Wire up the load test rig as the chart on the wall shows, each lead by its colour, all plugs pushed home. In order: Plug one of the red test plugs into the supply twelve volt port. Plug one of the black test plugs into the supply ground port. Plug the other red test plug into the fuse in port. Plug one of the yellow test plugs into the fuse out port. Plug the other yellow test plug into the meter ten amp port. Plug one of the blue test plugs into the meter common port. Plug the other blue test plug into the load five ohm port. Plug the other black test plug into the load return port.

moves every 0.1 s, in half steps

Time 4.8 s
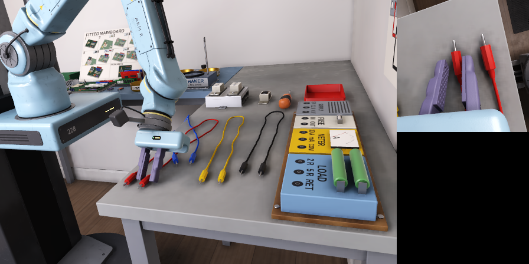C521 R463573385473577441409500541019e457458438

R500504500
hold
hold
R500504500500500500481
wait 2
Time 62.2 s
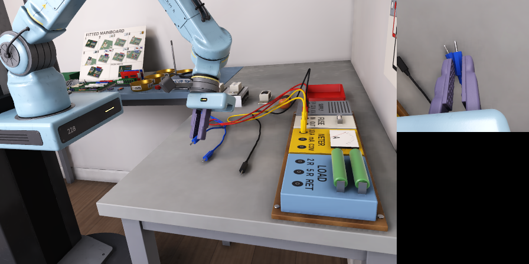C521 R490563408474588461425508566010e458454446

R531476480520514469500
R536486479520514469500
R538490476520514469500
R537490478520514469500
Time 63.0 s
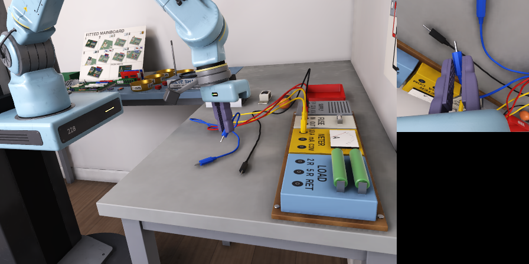C521 R507557399514599491447515583010e443451423

R538490476520514469500
R538488476519512470500
R540488478517512469500
R538488476519514468500
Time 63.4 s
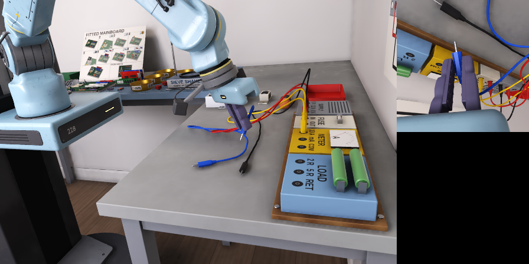C521 R515554394536593502459514590010e436456411

R538490476520514469500
R538488476520512469500
R540488478520512469500
R541490479520514469500
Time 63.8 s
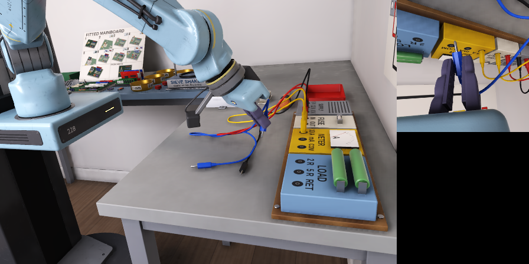C521 R524552389557582510471508595010e429464399

R544496479519514470500
R548506486517514469500
R554520495517512472500
R544524502513508479500
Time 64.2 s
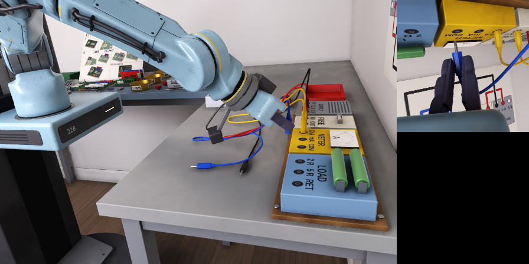C521 R535554386573567514481501598010e426479391

R521514502506504489500
R504502501
hold
hold
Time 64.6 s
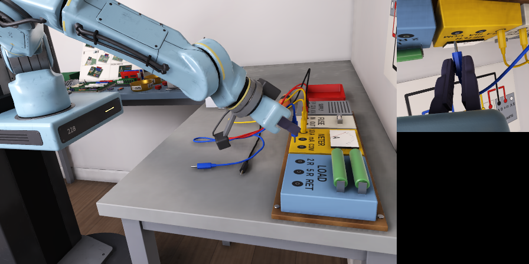C521 R536555386576564514482500598010e426483389

hold
hold
R500500503
hold
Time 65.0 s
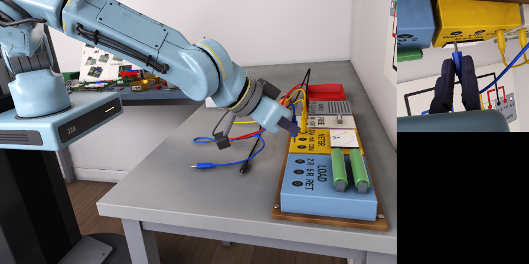C521 R536555387576564514482500598010e427483389

hold
hold
hold
R513506504
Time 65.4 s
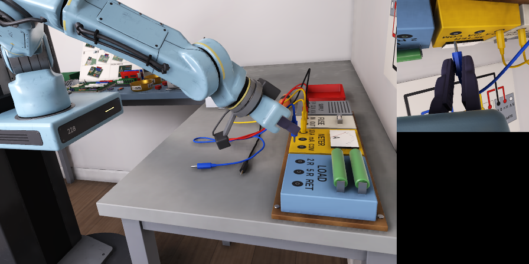C521 R537555387576564514482500598010e427483389

R525510506
R520514506
R506512500
R500512500
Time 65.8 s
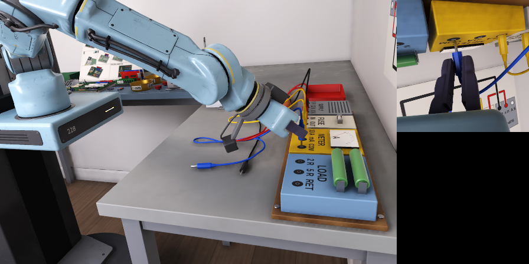C521 R540557388576564514482500598010e430486390

R500512500
R500508500
hold
hold
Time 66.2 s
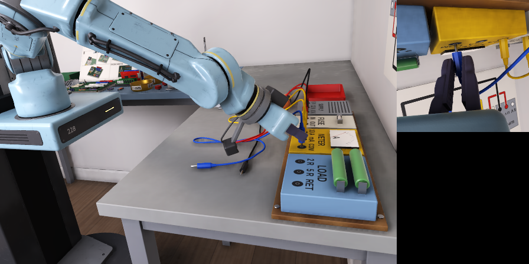C521 R540559387576564513482500598010e430487390

hold
R499512501
R500524503
R500530503
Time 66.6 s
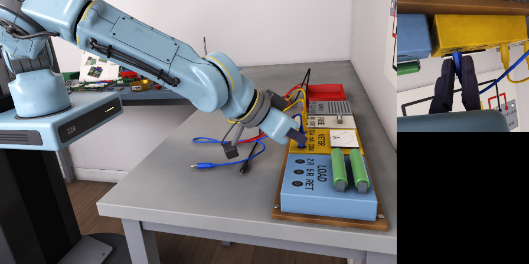C521 R540561387576564513482501598010e430488390

R500530503
R499526501
R500524503
R500516503
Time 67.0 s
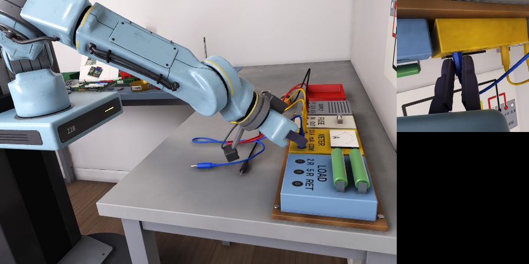C521 R540561387577563513482501598010e430490389

R500506503
R500504503
hold
hold
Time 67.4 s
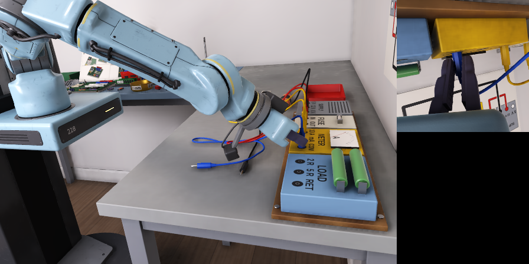C521 R540561387576564513482501598010e430489389

R500504503500500503510
R499504501500500503508
R500500500
hold
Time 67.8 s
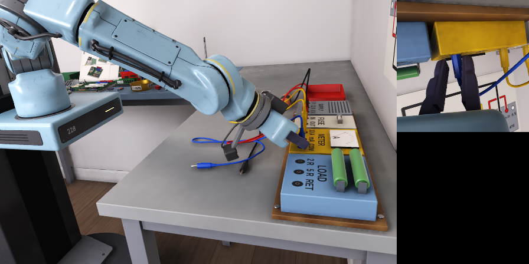C521 R540562388575564513482500598019e431489390

R486488497501500504500
R460468497500502511500
R442464501500504520500
R442478509500504528500
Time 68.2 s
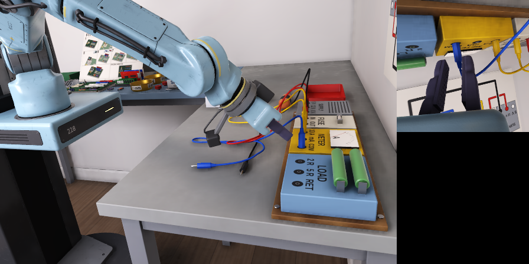C521 R531556388568572512484498599019e428478392

R449494514500504534500
R452498517498504538500
R450498518500506540500
R450500518500506540500
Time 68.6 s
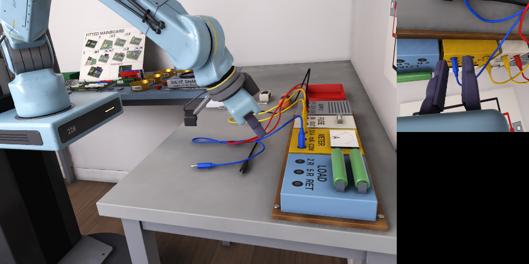C521 R520556391547588509489495599019e432463402

R453502515500506537500
R456502515500506537500
R457502514498504538500
R462500512498504538500
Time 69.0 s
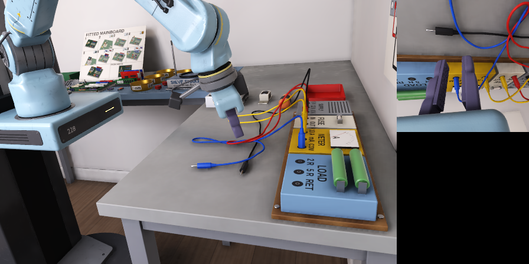C521 R510556394521597507495493600019e438457412

R466502511500506537500
R472502511500506537500
R473502510498506538500
R479502507498504538500
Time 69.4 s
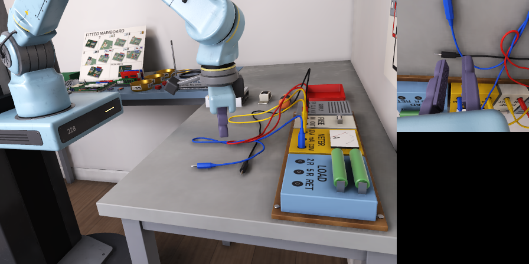C521 R504556396495600506502494600019e445457420

R483504506500504537500
R486506506500506537500
R487504504498506538500
R490504504500506537500
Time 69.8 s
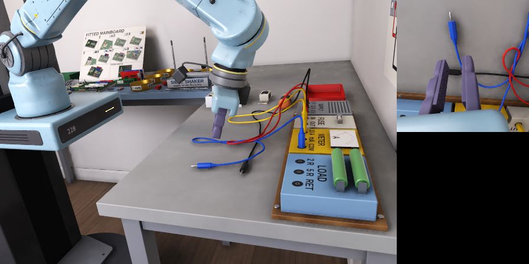C521 R501557397468594507507495600019e454465424

R491504503500506537500
R491504503500506537500
R489514506500504537500
R483528506500504537500
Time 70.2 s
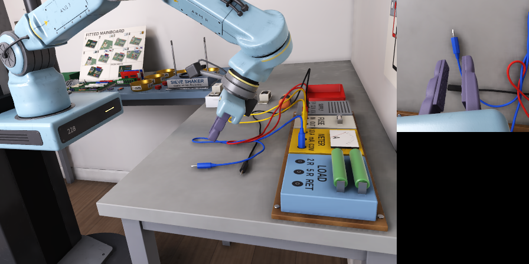C521 R498559398444582508512498599019e463477428

R484530504500504528500
R493516501500504514500
hold
hold
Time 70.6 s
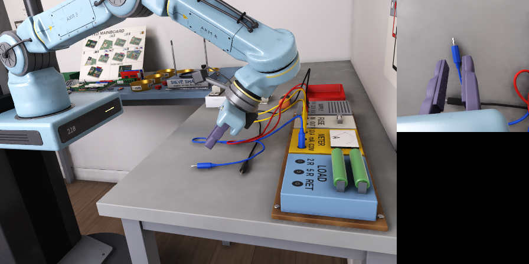C521 R497562398436576509514500599019e466486429

hold
R492522497
R485542493
R485544493
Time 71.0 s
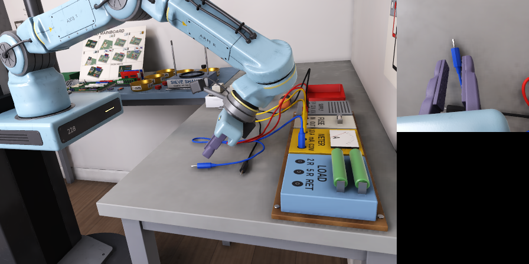C521 R495567397436576509514500599019e466488428

R489536494
R492528497
R494524497
R496512499
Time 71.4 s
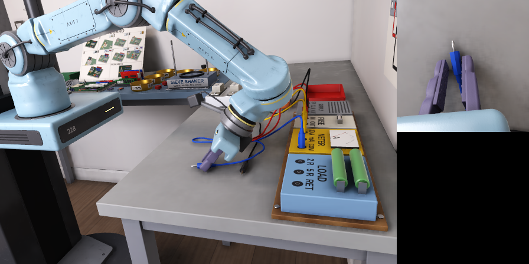C521 R493573396436576510515500599019e466491426

hold
R500502500
hold
R500502500500502500481
hold
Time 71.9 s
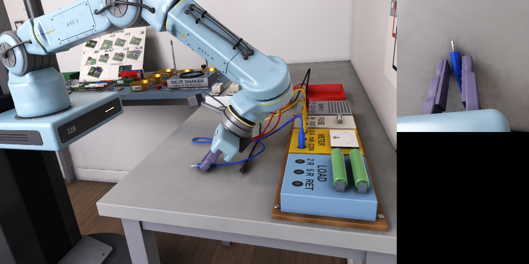C521 R493573396436576510515500599012e466491426

hold
hold
R500498500500498497500
R503474497500496486500
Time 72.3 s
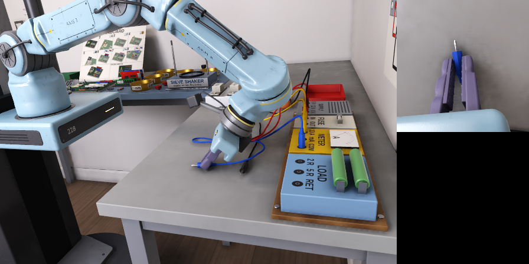C521 R493573396438578510514499599010e466490426

R507448496500496475500e468418487
R511444489499496467500
R516458482500494466500
R521472476502494465500
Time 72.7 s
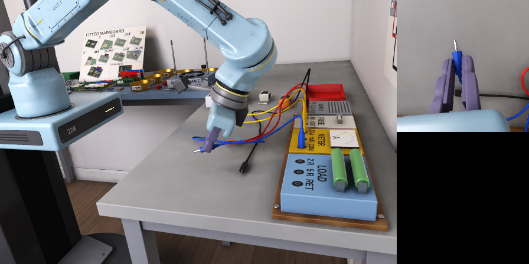C521 R496562393458590507510496599010e458474423

R523480472502494465500
R523488469502494465500
R524490468500494463500
R524492468499496465500
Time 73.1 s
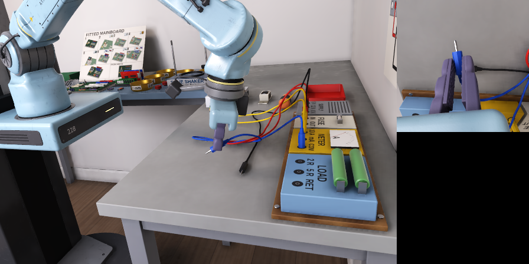C521 R501559387483598507504494600010e450467417

R527488468500496463500
R526490469500494463500
R526488466500494463500
R524488468502494465500
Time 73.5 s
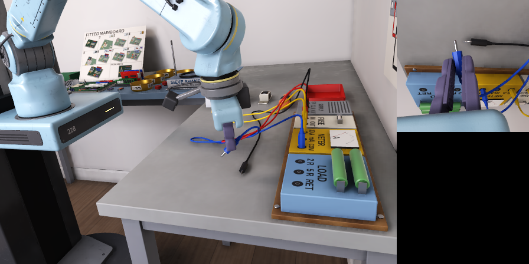C521 R507557380510599507498493600010e442464410

R524488468502494465500
R526488466500494463500
R526488469499494465500
R524488468500494463500
